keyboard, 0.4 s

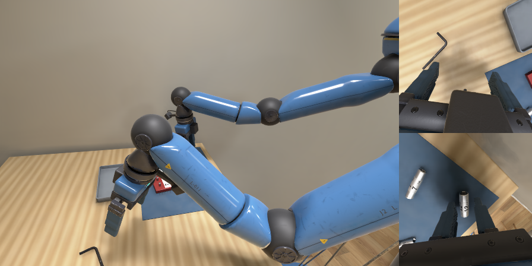R -6 440 798, 19 98 9, 40 -17 90, 33. L -138 392 377, -29 96 7, 30 3 95, 94. Camera 470, 3 42 91, 100 -8 0

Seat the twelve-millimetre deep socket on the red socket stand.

R> f9 s1 q1 l1
